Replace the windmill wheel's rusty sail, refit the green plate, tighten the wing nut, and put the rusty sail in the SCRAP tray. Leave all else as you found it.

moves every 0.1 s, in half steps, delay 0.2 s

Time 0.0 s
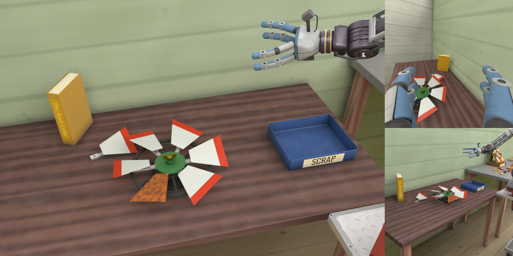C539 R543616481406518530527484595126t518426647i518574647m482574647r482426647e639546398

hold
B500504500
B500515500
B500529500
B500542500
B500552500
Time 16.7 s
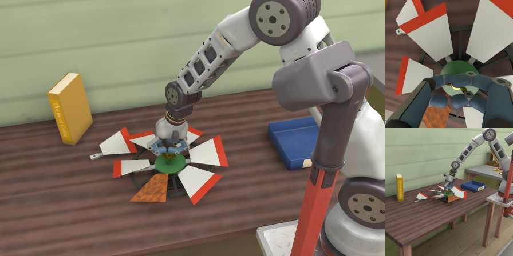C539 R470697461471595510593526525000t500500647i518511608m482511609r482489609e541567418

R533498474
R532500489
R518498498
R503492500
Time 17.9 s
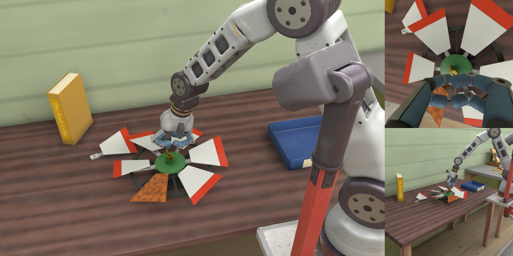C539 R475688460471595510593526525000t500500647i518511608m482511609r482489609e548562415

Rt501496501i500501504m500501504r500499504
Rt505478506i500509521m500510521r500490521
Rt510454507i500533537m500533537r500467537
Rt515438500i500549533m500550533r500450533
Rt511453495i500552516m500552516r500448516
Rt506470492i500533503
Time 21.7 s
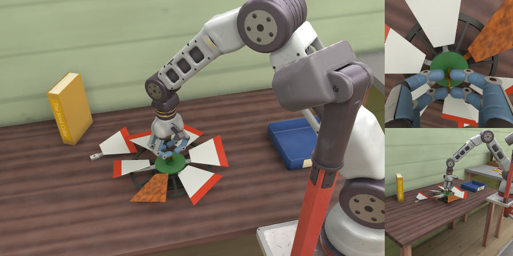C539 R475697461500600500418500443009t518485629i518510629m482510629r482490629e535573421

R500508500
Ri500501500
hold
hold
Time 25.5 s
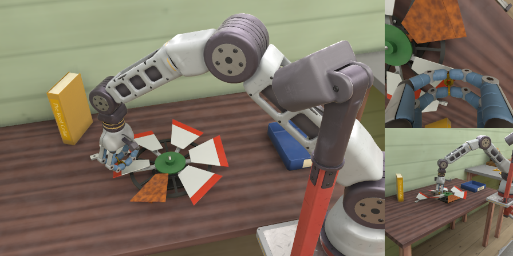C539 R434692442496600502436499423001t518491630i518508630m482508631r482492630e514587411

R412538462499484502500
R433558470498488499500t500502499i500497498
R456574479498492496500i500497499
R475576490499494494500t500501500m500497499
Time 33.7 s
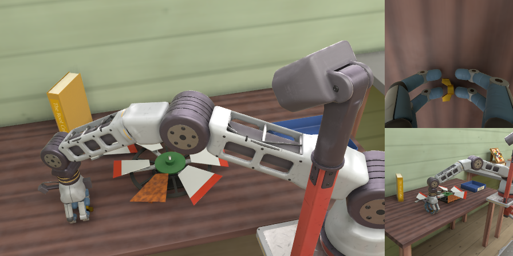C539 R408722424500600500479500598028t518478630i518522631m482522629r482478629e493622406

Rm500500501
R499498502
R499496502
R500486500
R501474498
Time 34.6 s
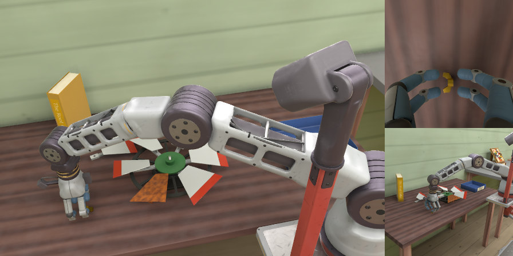C539 R411715425500600500479500598030t518477631i518523631m482523630r482477630e496615405

R523484502
hold
hold
hold
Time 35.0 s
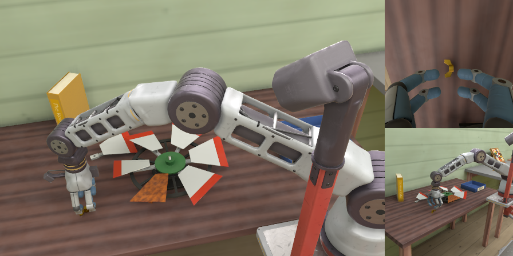C539 R415711425500600500479500598030t518477631i518523631m482523630r482477630e499608405

hold
Rt500504502i500499502m500499503r500501502
Rt500518508i500497511m500495512r500505512
Rt500536510i500494520m500490520r500510520
Rt500549503i500488521m500488520r500512520
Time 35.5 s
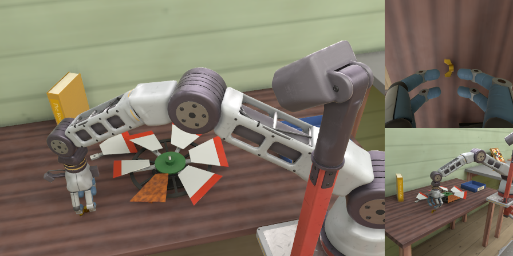C539 R415711425500600500479500598024t519482634i518522634m482523635r482477634e499608405

Rt500548490i500489513m500490513r500510513
Rt500531488m500491505r500509505
Rt500524484i500486500
Rt499512490i500489500m500495498r500505498
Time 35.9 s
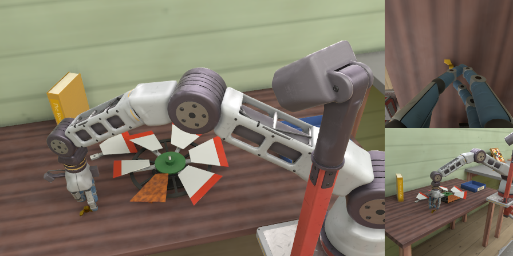C539 R415711425500600500479500598000t519524643i518532657m482514656r482486656e499608405

Rt495504495i500474491m500493492r500510491
Rt489490501i500472475m500495477r500505475
Rt484477504i500476458m500500461r500501461
Rt487477503i500484460m500504460r500496461
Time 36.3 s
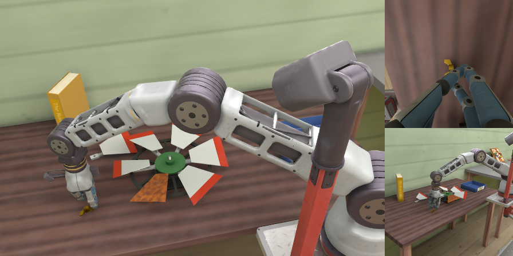C539 R415711425500600500479500598000t514522643i518528653m482507649r482495648e499608405

Rt495488501i500494472m500504476r500495474
Rt497493499i500503488
Rt498497500i500502495m500502496r500497497
Ri500501496r500498499
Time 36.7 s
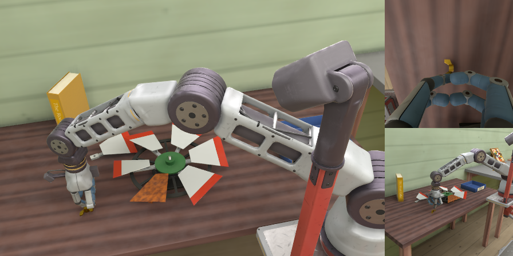C539 R415711425500600500479500598000t502501645i518511613m482510612r482491609e499608405

R498498499500492500500
R494498498500478500500
R492498497500466500500t500501501i500500499
R492500497501462498500i500499499
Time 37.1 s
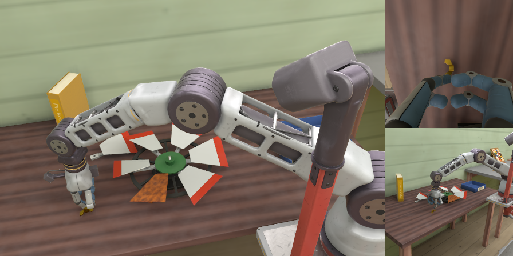C539 R415711425500600500472500596000t500499646i518512609m482511608r482489608e499609405

R495500497501464498500
R494500498500464500500t500501500
R494504498500470500500
R495514497500484500500
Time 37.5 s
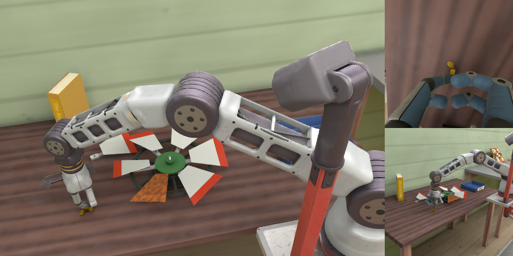C539 R413711424500600500446500584000t500500647i518511608m482511608r482489608e498610405

R497514498500494500500
hold
hold
hold
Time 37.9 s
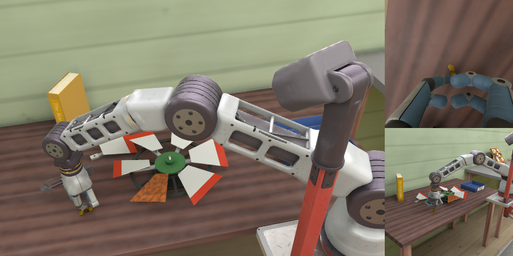C539 R413713424501600500440500580000t500500647i518511608m482511608r482489608e497612405

R500502500
R500504500
R500504500
R500504500
R500504500
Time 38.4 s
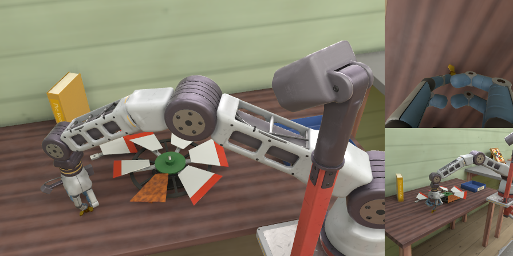C539 R413713424501600500440500580000t500500647i518511608m482511608r482489608e497613405

R500504500
R500504500
R500506500
hold
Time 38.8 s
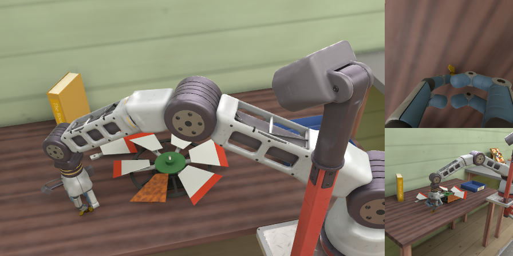C539 R413714424501600500440500580000t500500647i518511608m482511608r482489608e497613405

R500504500
hold
R500502500
hold
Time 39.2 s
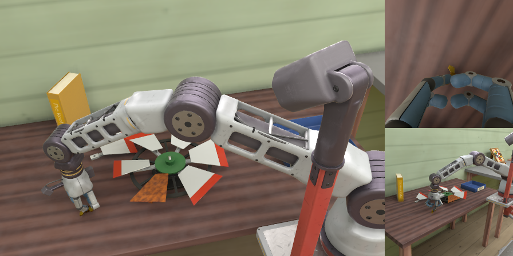C539 R413715424501600500440500580000t500500647i518511608m482511608r482489608e496613405

hold
R499500509
R497500515
R496504517
R498508513
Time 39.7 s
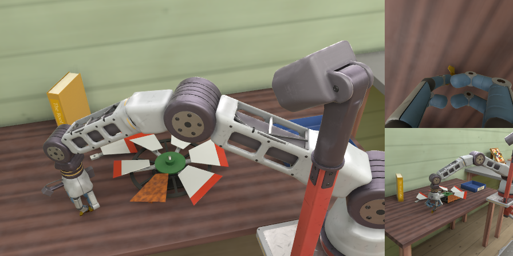C539 R412715425500600500440500580000t500500647i518511608m482511608r482489608e496614406

R499508512
R497506508
R497506508
R498504506
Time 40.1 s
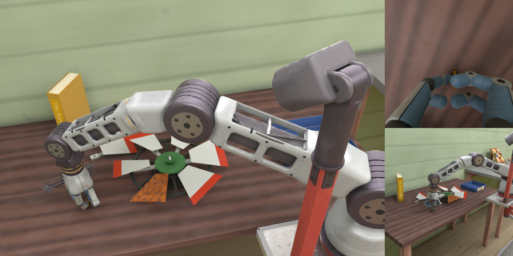C539 R412716428500600500440500580000t500500647i518511608m482511608r482489608e496616407

R499504504
hold
R500496500
R500486500
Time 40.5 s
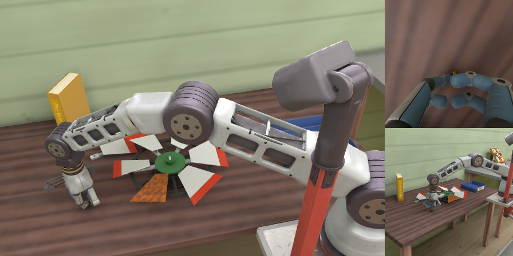C539 R411717429500600500440500580000t500501646i518511608m482511608r482489608e496617408

R500474500
R502466501
R507466507
R514474515
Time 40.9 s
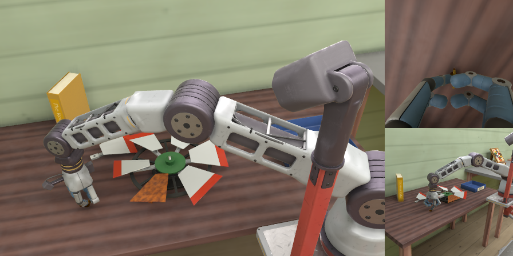C539 R411713429500600500440500580000t500500646i518511608m482511608r482489608e497614407

R519486521
R519498521
R511502512
hold
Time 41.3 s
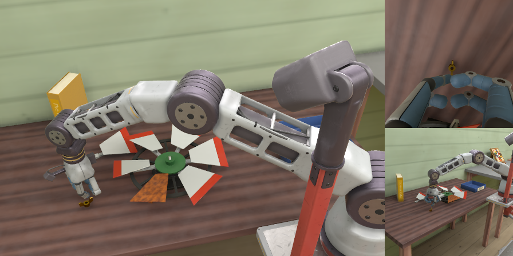C539 R415709432500600500440500580000t500500646i518511608m482511608r482489608e499610409

hold
Rt500499500
Rt503489504i500503511m500504511r500497511
Rt507467508i500520531m500520531r500480531
Rt512445505i500546538m500546538r500454538
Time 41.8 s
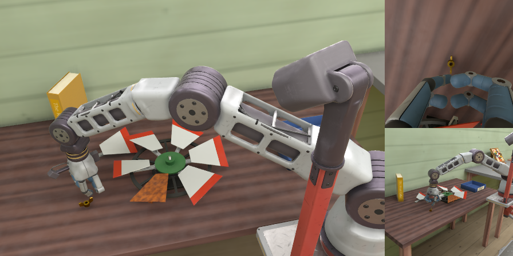C539 R415709433500600500440500580000t500500647i518511609m482511609r482489609e499610410

Rt513443497i500555525m500556525r500445525
Rt509459493i500540509m500540509r500461509
Rt506478494i500522499m500522499r500478499
Rt504491496
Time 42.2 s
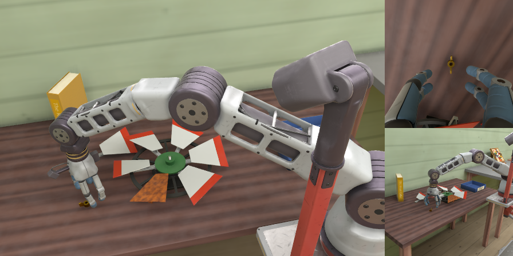C539 R415709433500600500440500580104t513440651i518560648m482560649r482440648e499610410

Rt503497498m500504499
R502496501t501501499i500499499m500499499r500501499
R506470502500494503500t500505500i500495500m500495500r500505500
R513442506504484505500t500508500i500492500m500492500r500508500
